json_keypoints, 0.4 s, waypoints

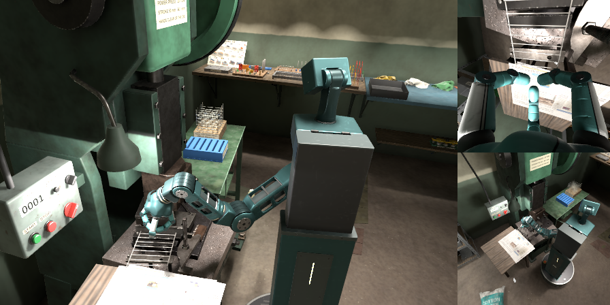R -145 545 970, -10 23 -97, -44 -88 -16, 15, tips 0 -16 137, 14 8 137, -14 8 137. Base. Camera -981 216 1754, 88 8 -47, 11 -99 3
{"arm": {"points": [-133.0, 517.5, 1086.5, -137.3, 560.2, 973.1, -152.7, 529.4, 967.4], "thumb": [0.0, -16.0, 136.9], "index": [13.6, 7.8, 136.7], "middle": [-13.6, 7.8, 136.8]}, "base": [0.0, 0.0, 0.000]}

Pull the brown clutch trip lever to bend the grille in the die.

{"arm": {"points": [-92.6, 581.8, 1009.0, -87.6, 601.4, 889.4, -102.7, 569.8, 888.7], "thumb": [0.0, -16.2, 136.1], "index": [13.6, 8.3, 136.8], "middle": [-13.6, 8.3, 137.0]}}
